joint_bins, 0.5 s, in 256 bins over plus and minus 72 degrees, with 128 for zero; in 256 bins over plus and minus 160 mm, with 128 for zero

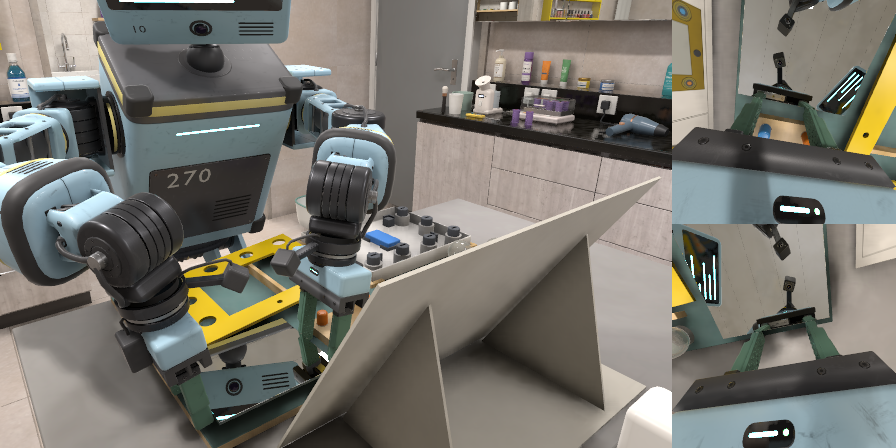R joints 121 33 -93 65 100 -84 -62, 643 -243 30, -1 16 -99, 100 5 -1, 58. L joints 119 -9 -89 37 94 -83 -41, 634 -63 29, 1 -16 -99, -100 -5 0, 57. Torso joints 355. Base. Camera 1111 -360 420, -77 52 -37, 56 83 0

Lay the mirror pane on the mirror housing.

133 128 131 135 129 122 136 135 133 140 132 148 129 122 137 133 128 128 128 128
